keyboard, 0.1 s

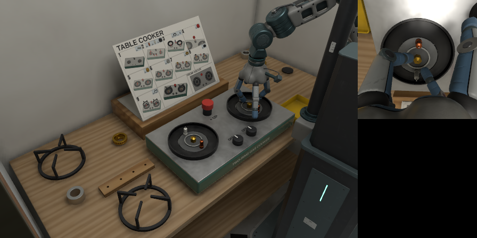R 265 712 976, 0 100 0, -100 0 3, 28, tips 0 -24 157, 111 0 148, 0 24 157, -113 0 147. Base. Camera 832, -1 64 77, 100 2 0

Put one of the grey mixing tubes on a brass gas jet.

> r9 index 3 0 -2 ring -2 0 -2
